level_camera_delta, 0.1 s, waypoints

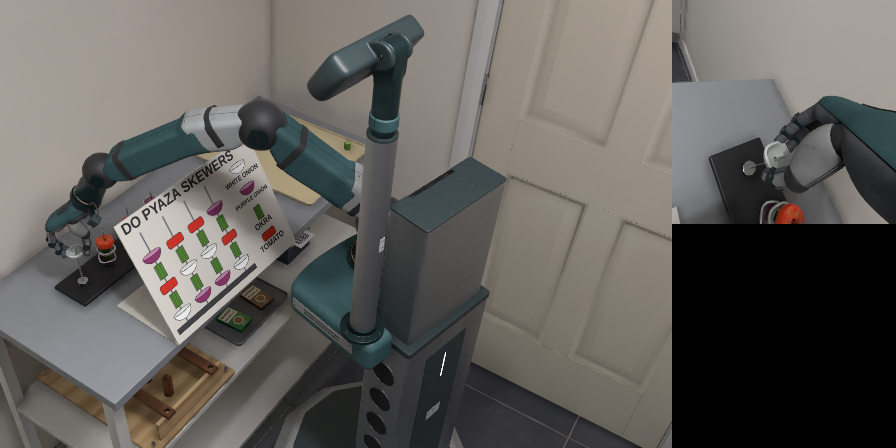R -522 1224 1268, 11 99 -1, -99 11 4, 32, tips 15 21 124, 21 68 126, 4 68 125. Base. Camera 1345, 3 66 75, 100 -5 0

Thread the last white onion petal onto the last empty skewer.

R501532500500500503485t500509499i500495499m500498500 B500500500
